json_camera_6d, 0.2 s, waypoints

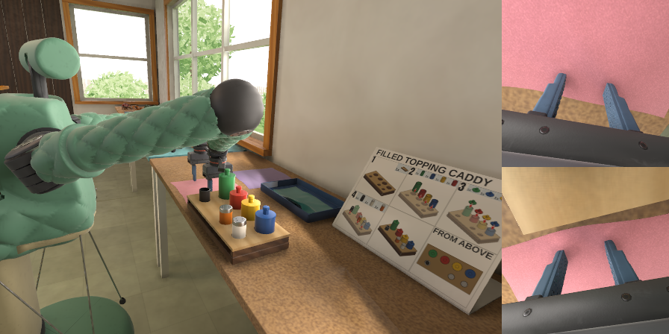R -134 105 1147, -4 96 28, -88 10 -47, 50. L -230 48 1315, -5 96 29, -88 10 -47, 50. Base. Camera 1235, 5 -96 -29
{"right": {"position": [-0.134, 0.105, 1.147], "rotation": [0.479, 0.269, -0.836, -0.877, 0.100, -0.470], "gripper": 0.050}, "left": {"position": [-0.230, 0.048, 1.315], "rotation": [0.474, 0.273, -0.837, -0.879, 0.096, -0.467], "gripper": 0.050}, "base": [0.000, 0.000, 0.000]}

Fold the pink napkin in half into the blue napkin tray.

{"right": {"position": [-0.135, 0.112, 1.150], "rotation": [0.479, 0.269, -0.836, -0.877, 0.100, -0.470], "gripper": 0.050}, "left": {"position": [-0.231, 0.056, 1.316], "rotation": [0.474, 0.273, -0.837, -0.879, 0.096, -0.467], "gripper": 0.050}, "base": [0.000, 0.000, 0.001]}
